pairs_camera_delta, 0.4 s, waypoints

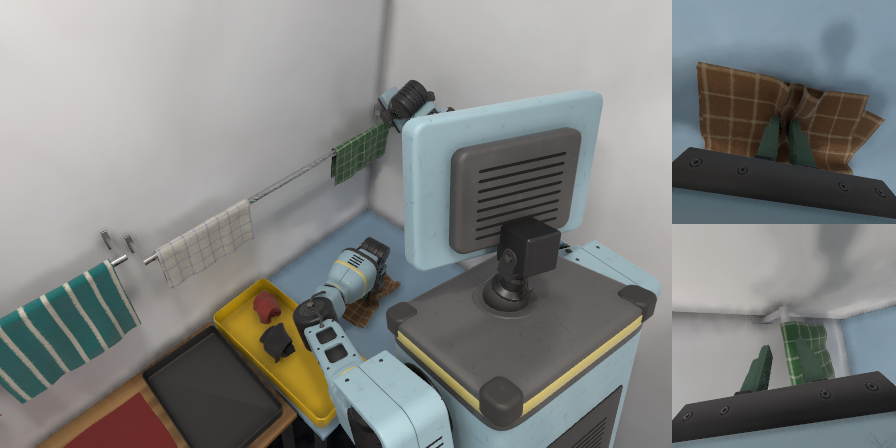R 153 -313 1235, -14 -4 99, 55 83 11, 34. L 96 224 1329, -6 69 72, 65 -52 55, 14. Base. Camera 1099, 2 -72 -70

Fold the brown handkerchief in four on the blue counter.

R: position x=+0 y=+0 z=+0 rotation rx=+0.2 ry=-0.1 rz=+0.1 | L: position x=-2 y=+5 z=+0 rotation rx=-0.2 ry=-0.5 rz=+0.0 grip=-6 | base forward=+0 left=+0 turn_left=+0.0
